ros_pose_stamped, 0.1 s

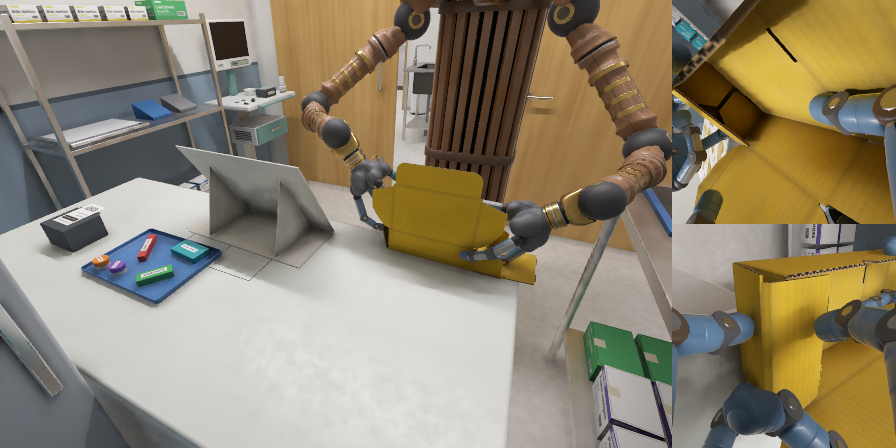R 634 -95 72, 1 65 -76, 72 52 46, 0, tips 0 -45 179, 45 0 179, 0 -26 113, -45 -1 179. L 658 111 50, 6 -83 -56, -4 56 -83, 117, tips 0 40 179, 97 -4 179, 0 -97 179, -60 -6 179. Base. Camera 1441 142 549, -76 -40 -52, -45 89 -4
right_pose: {position: {x: 0.6343, y: -0.0950, z: 0.0715}, orientation: {x: -0.368, y: -0.863, z: -0.322, w: 0.131}}
right_gripper: {position: 0.0000}
right_thumb: {thumb_x: 0.0000, thumb_y: -0.0448, thumb_z: 0.1790}
right_index: {index_x: 0.0451, index_y: -0.0002, index_z: 0.1787}
right_middle: {middle_x: -0.0002, middle_y: -0.0255, middle_z: 0.1134}
right_ring: {ring_x: -0.0452, ring_y: -0.0012, ring_z: 0.1791}
left_pose: {position: {x: 0.6579, y: 0.1107, z: 0.0496}, orientation: {x: -0.032, y: 0.882, z: -0.469, w: 0.016}}
left_gripper: {position: 0.1175}
left_thumb: {thumb_x: 0.0000, thumb_y: 0.0402, thumb_z: 0.1787}
left_index: {index_x: 0.0970, index_y: -0.0044, index_z: 0.1793}
left_middle: {middle_x: 0.0002, middle_y: -0.0969, middle_z: 0.1787}
left_ring: {ring_x: -0.0603, ring_y: -0.0056, ring_z: 0.1786}
base: {forward: 0.0000, left: 0.0000, turn_left: 0.000}

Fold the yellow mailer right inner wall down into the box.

right_pose: {position: {x: 0.6360, y: -0.0845, z: 0.0674}, orientation: {x: -0.383, y: -0.898, z: -0.200, w: 0.083}}
right_thumb: {thumb_x: 0.0000, thumb_y: -0.0449, thumb_z: 0.1790}
right_index: {index_x: 0.0452, index_y: -0.0002, index_z: 0.1787}
right_middle: {middle_x: -0.0002, middle_y: -0.0256, middle_z: 0.1131}
right_ring: {ring_x: -0.0442, ring_y: 0.0018, ring_z: 0.1781}
left_pose: {position: {x: 0.6574, y: 0.1131, z: 0.0413}, orientation: {x: -0.033, y: 0.872, z: -0.487, w: 0.016}}
left_gripper: {position: 0.1292}
left_thumb: {thumb_x: 0.0000, thumb_y: 0.0516, thumb_z: 0.1800}
left_index: {index_x: 0.0924, index_y: -0.0029, index_z: 0.1803}
left_middle: {middle_x: 0.0002, middle_y: -0.0971, middle_z: 0.1787}
left_ring: {ring_x: -0.0536, ring_y: -0.0049, ring_z: 0.1775}
